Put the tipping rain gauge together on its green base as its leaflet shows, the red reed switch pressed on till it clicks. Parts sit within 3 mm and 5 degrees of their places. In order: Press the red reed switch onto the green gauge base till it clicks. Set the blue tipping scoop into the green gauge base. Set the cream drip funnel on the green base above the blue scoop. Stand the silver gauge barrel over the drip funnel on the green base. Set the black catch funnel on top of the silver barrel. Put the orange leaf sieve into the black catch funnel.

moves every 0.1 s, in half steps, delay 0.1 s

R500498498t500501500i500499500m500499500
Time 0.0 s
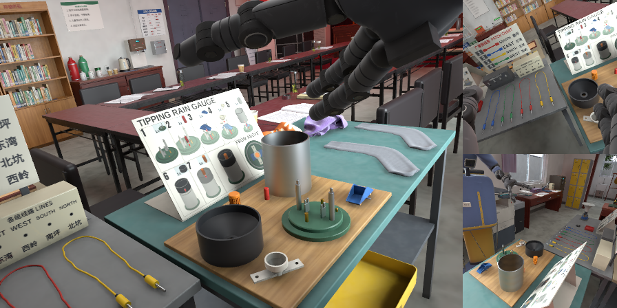C520 R508511340432542561574543552152t500408677i515590678m485590678e618402345

R499498506500502500500t500509500i500491500m500491500e509494496
R499500523498504499500t500512500i500488500m500488500e516492498
R500510543494508499500t500511499i500489499m500489499e509502520
R499524566491514498500t500508499i500490499m500490499e496514544
R498542585486522495500t500507500i500489500m500489500e484526555
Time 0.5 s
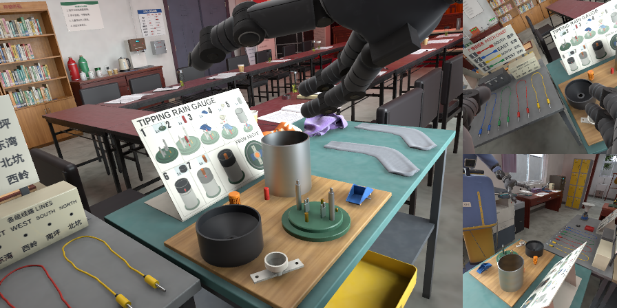C520 R508514349436545563577545546131t500422676i515575678m485575678e619403348

R496554594482528494500t500506500i500488500m500488500e475532559
R498554585482528494500t500506500i500488500m500488500
R498548568485526495500t500507500i500488500m500488500
R499542556487524497500t500508500i500488500m500488500e472540554
R498540554486524495500t500508500i500488500m500488500e470552571
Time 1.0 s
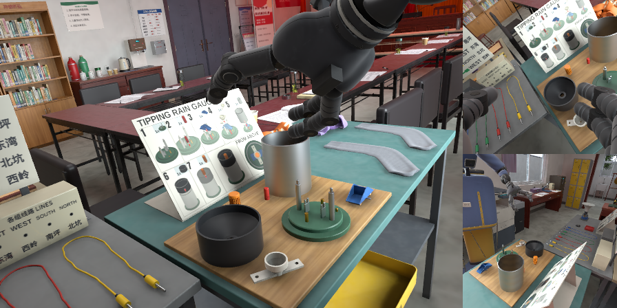C520 R507528370454557568587546519102t500433677i515557678m485557678e612412363

R497540556485524495500t500509500i500488500m500488500e472554572
R497542556485526495500t500509500i500488500m500488500e476538545
R497544556485526495500t500510500i500488500m500488500e479526524
R496552569480532494500t500510500i500488500m500488500e475538533
R496564585475540492500t500510500i500488500m500488500e471546540
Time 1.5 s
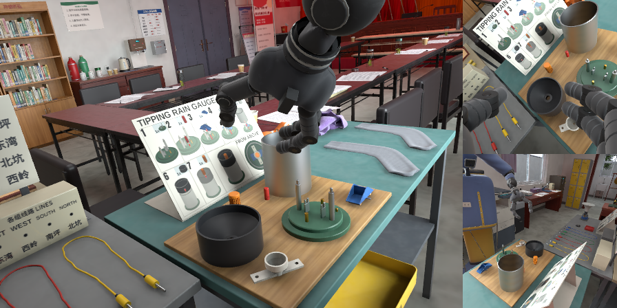C520 R507541387475570567590543489070t500447677i515540678m485540678e606422375

R496574594471544492500t500512500i500495500m500495500e467552543
R494572594471544492500t500512500i500495500m500495500e466552539
R496570594473544492500t500512500e466562547
R496570594473542492500t500501500i500499500m500499500e466576557
R498574593474540494500t500506499i500494499m500494499e465578552
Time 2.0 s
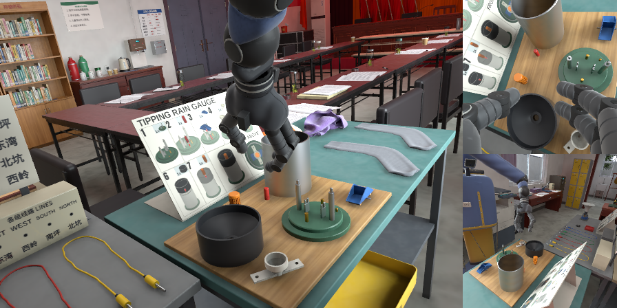C520 R506562413506587549579526445047t500462677i515532678m485532678e596438387

R498572593476538493500t500504500i500499500m500499500e463576542
R497562583480532494500t500505500e466574537
R497554573485526497500t500502500i500499500m500499500e473578543
R498550568487524497500t500502500i500501500m500501500e476584545
R501552572489522496500e472586538
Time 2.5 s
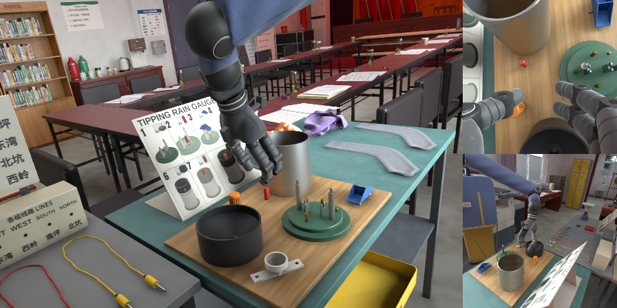C520 R506579435522594528560510421041t500466677i515530678m485530678e588458398

R498550570489520496500e473590533
R498542562491514498500e475580526
R499530548496510499500e480566519
R502518533500506498500e484546510
R500508518500504500500
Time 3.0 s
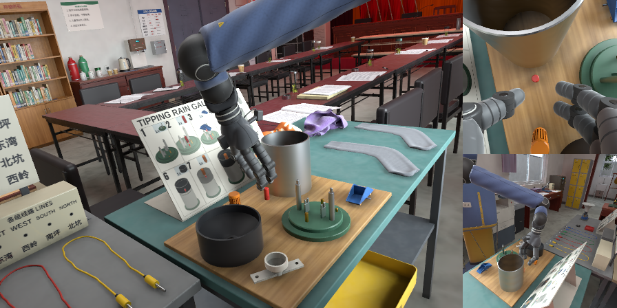C520 R506590450527595517549502413040t500468677i515531678m485531678e583476404

R502500508
hold
hold
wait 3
R501496498
hold
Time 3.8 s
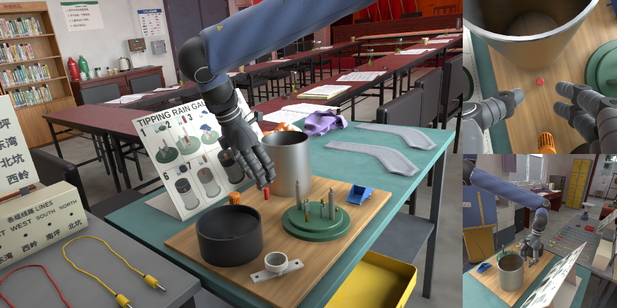C520 R506590451527595517549502413040t500468677i515531678m485531678e583477405

R501496498
R501496498
hold
Rt500502500i500499500m500499500
R504500499t500505500i500495500m500495500
R507502502e495500495
R508506506t500505500i500495500m500495500e492500494
R510510506t500505500i500495500m500495500e493500496
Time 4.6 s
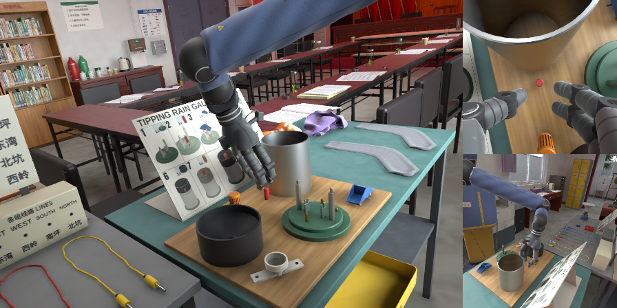C520 R507591451527595517549502413032t500472676i515527678m485527678e583476404

R512516507t500505500i500495500m500495500
R510522508500500500500t500505500i500495500m500495500
R507526504t500505500i500495500m500495500
R504526501t500505500i500495500m500495500
R504524499500500500500t500505500i500495500m500495500
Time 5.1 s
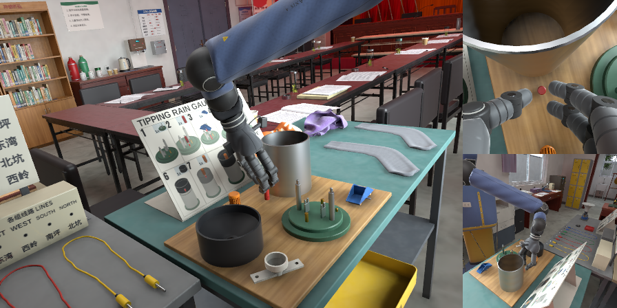C520 R509597453528595517549501413017t500479676i515520678m485520678e583478405

R501522498t500505500i500495500m500495500
R500518498t500505500i500495500m500495500
R500514498t500505500i500495500m500495500
R501508498t500499500i500501500m500495500
Ri500501500m500495500
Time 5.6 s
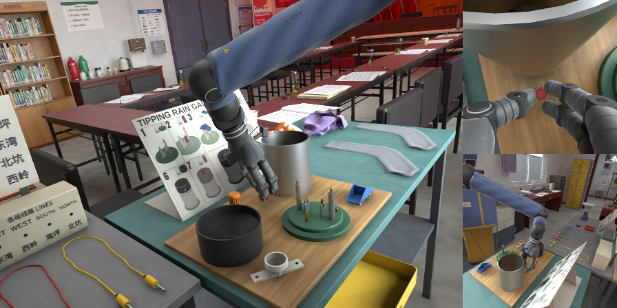C520 R509602453528595517548501413005t500486677i515514679m485512678e583481406

Rm500495500
Rt500506499i500495499m500498499
Rt500511496i500491497m500496497
Rt500514495i500489496m500494496
Rt500510496m500496498
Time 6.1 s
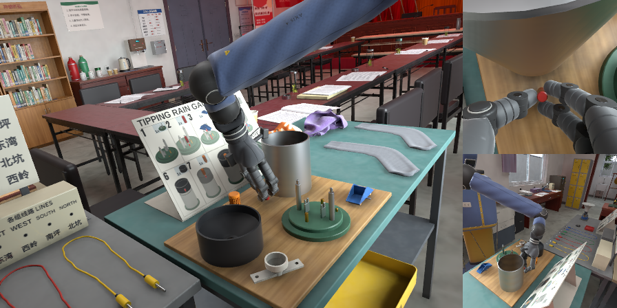C520 R509603453528595517549501413000t500488676i515514678m485506676e583481407

Ri500488496m500497499
Ri500487495
Rt500509496m500498499
Rt500510496i500486495m500497499
R499486496
R498470492
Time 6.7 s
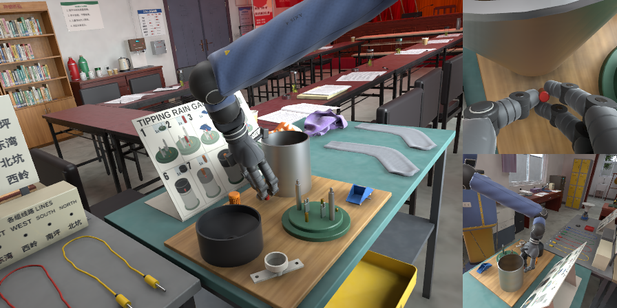C520 R509602453528595517549501413000t500489676i515515679m485503675e583481406

R501452479500488500500t500511495i500485494m500497499
R506438466498470499500t500512495
R515432459496452499500i500484494m500496499
R523436459496440499500t500513494i500483493m500495498e554414493
R532444463496436499500t500515493i500481492m500494497
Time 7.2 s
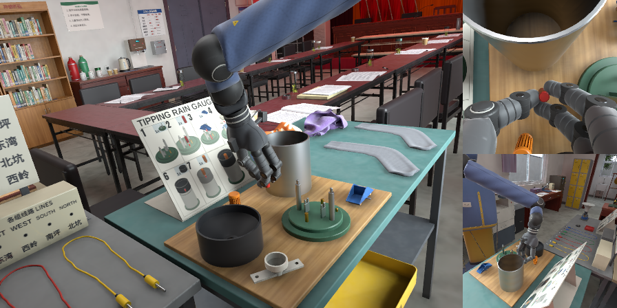C520 R511587446522595523574500432000t500489676i515514679m485502675e592463404

R535452465495434497500m500494497
R535460467493434498500t500516492i500480492m500494497
R538464468493434498500
R539468472494434499500
R541470472496434499500e580448506
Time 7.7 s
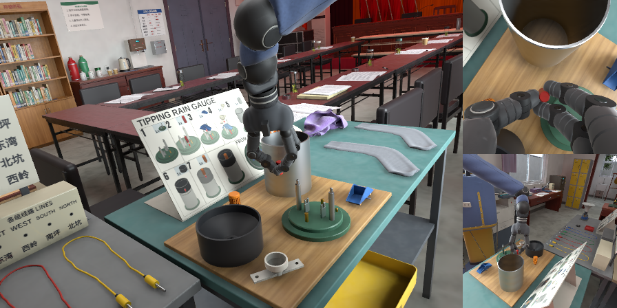C520 R520577437507595529599497488000t500490676i515514679m485501675e611445405

R541474472496434499500e580452506
R541476472494434499500e582460509
R543480473493434498500
R545484473493434498500
R543488473494432499500
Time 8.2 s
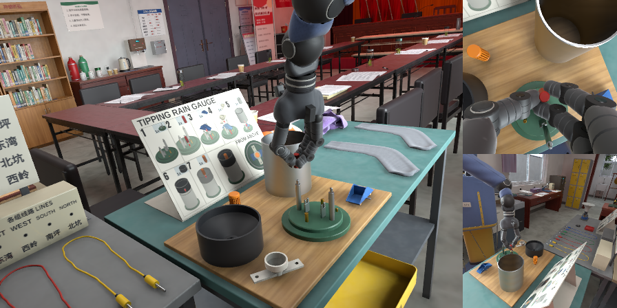C520 R531572430491596525588495548000t500490676i515514679m485501675e633433406

R545492473494434499500
R549498474495434497500e577490512
R549506474495434497500e571494514
R547520472493434498500e564506520
R545534475493434498500e556516526
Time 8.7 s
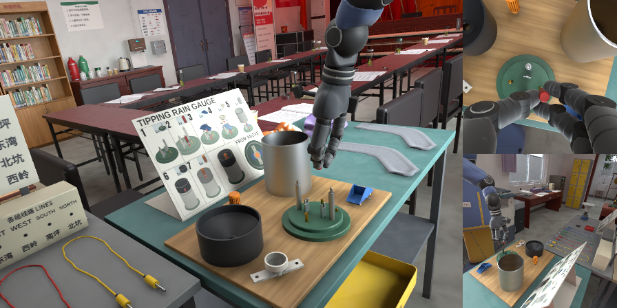C520 R543573423481597513544497590000t500490676i515514679m485501675e653430409

R539548480496436499500e538526530
R527554485496444499500
R518558490496460499500
R509556494498476499500
R503546495500488500500
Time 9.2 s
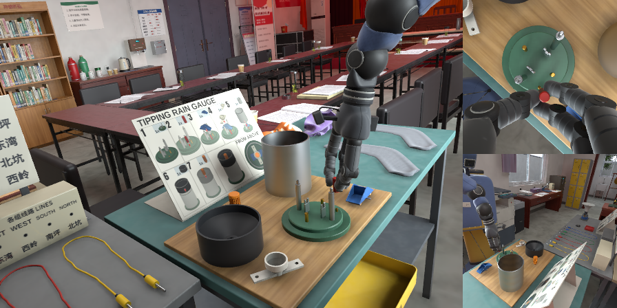C520 R550588420479598501501500600000t500490676i515514679m485501675e657437416

R499530496500496500500
R500516498
R500504498t500515493i500479491
hold
hold
hold
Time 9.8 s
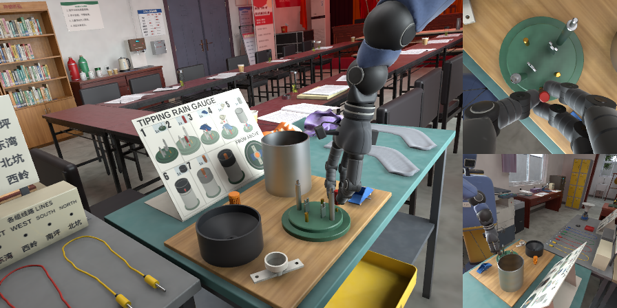C520 R550592419479598500500500600000t500490676i515514679m485501675e655440418

hold
hold
R498498499
hold
R497498497
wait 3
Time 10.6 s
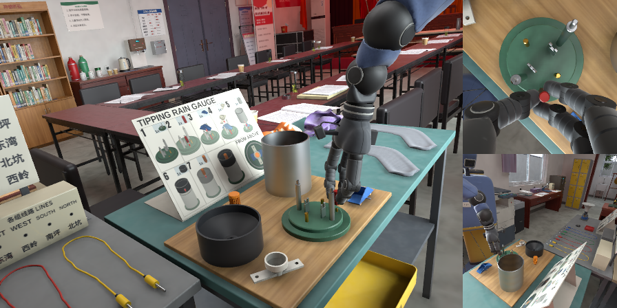C520 R550592419479598500500500600000t500490676i515514679m485501675e655440418

R497502497501500498500
R497506495
R494508493503500497500
R497508495503500497500
R497508495e481502496
R499508496e488504501
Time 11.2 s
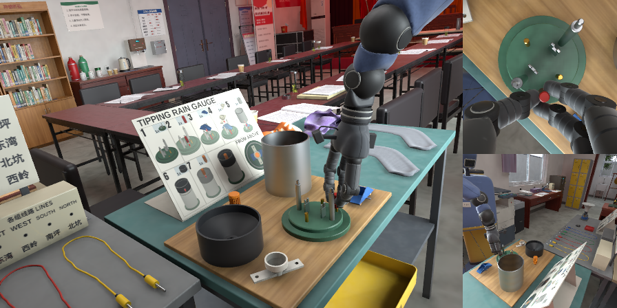C520 R550595419481598502500498600000t500490676i515514679m485501675e651440417

R500508498e493508506
R500508498e496512507
R500510498e496512507
R499508496e496512507
R500498498
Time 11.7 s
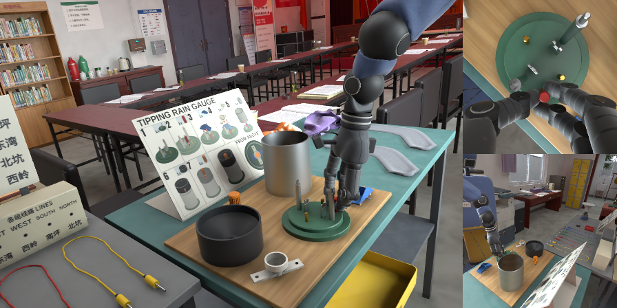C520 R550597419481598502500498600000t500490676i515514679m485501675e650441418

hold
hold
R497498497t500514494i500479490
hold
hold
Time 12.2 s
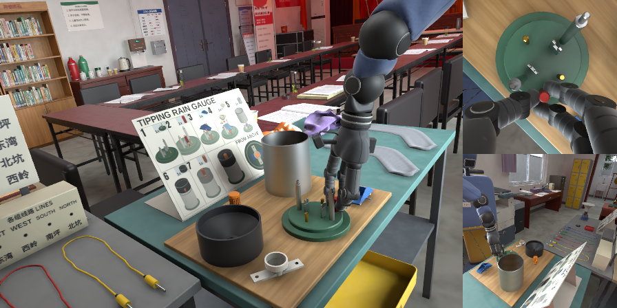C520 R549597419481598502500498600000t500489676i515514678m485501675e650441418

hold
R500504498
R499508496
R499510496
R500514498
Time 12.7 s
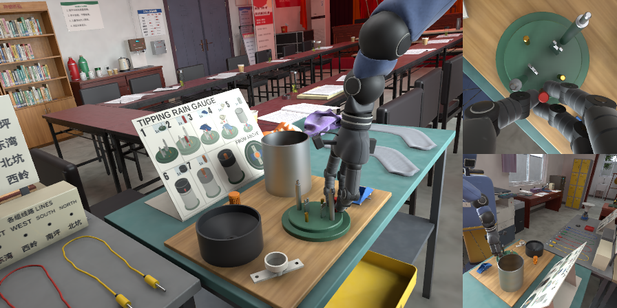C520 R549597419481598502500498600000t500489676i515514678m485501675e650442418

R500518498500500498500
R500520498t500517492i500483494
R498524499
R500526498
R500520500
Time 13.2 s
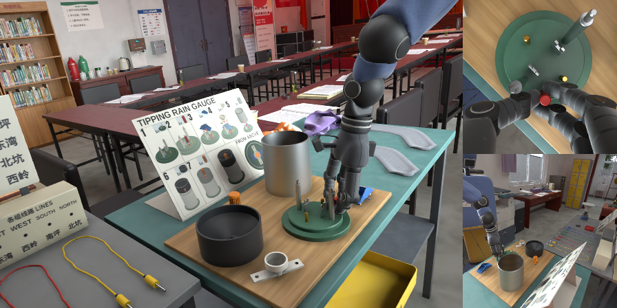C520 R549599418481598502499498600000t500492674i515512678m485501674e649443419

R500498500
R500498502
hold
hold
hold
hold
